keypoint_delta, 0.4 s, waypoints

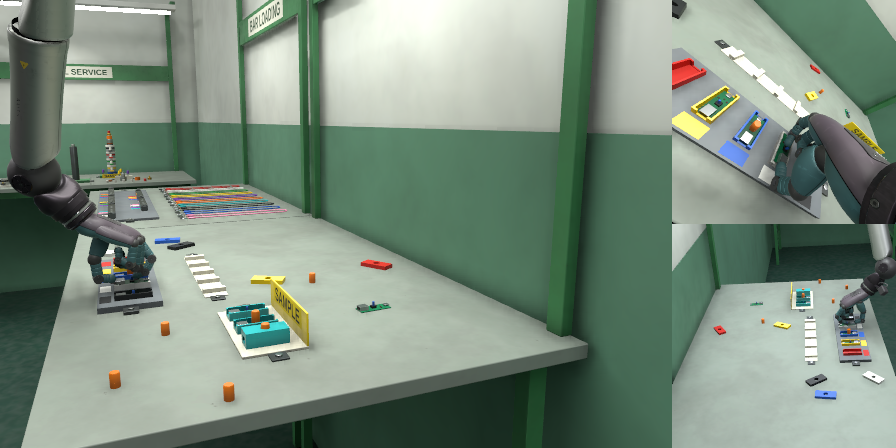R -374 285 943, 4 100 0, 91 -4 41, 15, tips 17 25 107, 17 67 108, 6 45 63, -10 42 56, -22 42 51. Base. Camera 302, 0 19 98, 100 1 0

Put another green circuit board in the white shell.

R499506499515500508487501495t501506497i501492497m500500500r500500501l500500500 B500500500
